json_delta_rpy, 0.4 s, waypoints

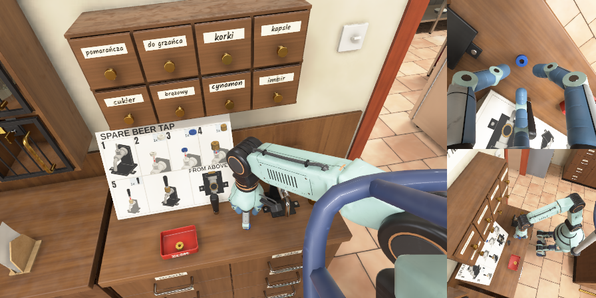R 444 183 69, 0 0 -100, -6 100 0, 37, tips 0 -27 147, 23 13 147, -23 13 146. Base. Camera 65 345 746, 69 -20 -69, -33 -94 -6

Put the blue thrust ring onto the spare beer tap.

{"arm": {"position": {"x": -0.8, "y": -0.6, "z": -56.4}, "rotation": {"roll": -0.2, "pitch": -0.1, "yaw": 0.7}, "thumb": {"thumb_x": 0.0, "thumb_y": -0.4, "thumb_z": 0.0}, "index": {"index_x": 0.0, "index_y": 0.1, "index_z": 0.0}, "middle": {"middle_x": -0.4, "middle_y": 0.6, "middle_z": 0.2}}}
